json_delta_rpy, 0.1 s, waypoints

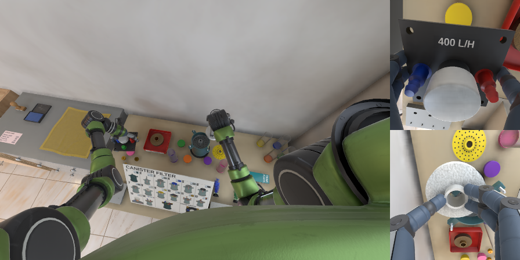R 452 -212 210, 0 -1 -100, -94 34 0, 23, tips 0 -20 144, 12 20 146, -12 19 146. L 562 286 111, 0 0 -100, -26 -97 0, 113, tips 0 64 146, 12 -66 147, -12 -66 147. Base. Head -14 63. Camera 95 -15 984, 44 -11 -89, -25 -97 0

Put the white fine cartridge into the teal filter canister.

{"right": {"position": {"x": 1.8, "y": 107.9, "z": 0.0}, "rotation": {"roll": 0.5, "pitch": 0.2, "yaw": 6.0}, "grip": 0.07, "thumb": {"thumb_x": 0.0, "thumb_y": 8.6, "thumb_z": -2.7}, "index": {"index_x": 0.0, "index_y": -7.0, "index_z": -1.9}, "middle": {"middle_x": 0.0, "middle_y": -8.1, "middle_z": -2.7}}, "left": {"position": {"x": 0.1, "y": 0.4, "z": 1.8}, "rotation": {"roll": -0.2, "pitch": -0.1, "yaw": -0.4}, "grip": 0.78, "thumb": {"thumb_x": 0.0, "thumb_y": -45.8, "thumb_z": -1.0}, "index": {"index_x": 0.0, "index_y": 35.2, "index_z": 2.1}, "middle": {"middle_x": 0.0, "middle_y": 35.2, "middle_z": 2.1}}, "base": {"forward": -0.2, "left": 0.0, "turn_left": 0.0}, "head": {"pan": 0.1, "tilt": 0.0}}
